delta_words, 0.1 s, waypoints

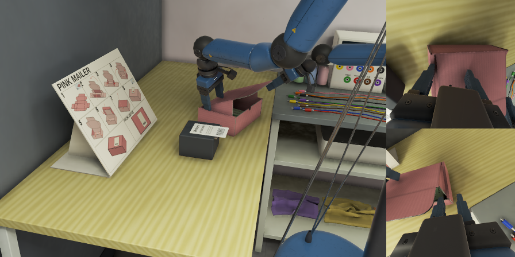R 319 487 1426, -65 66 38, 56 7 83, 28. L 92 516 1324, 19 94 30, 59 -35 73, 68. Base. Camera 617, 1 43 90, 100 -3 0

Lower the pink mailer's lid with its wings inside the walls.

R right 30 down 13 near 56 tipnear 19 ccw 4 tipright 14 close 28 L right 7 down 20 away 1 tipnear 8 tipleft 5 open 2 B500500500
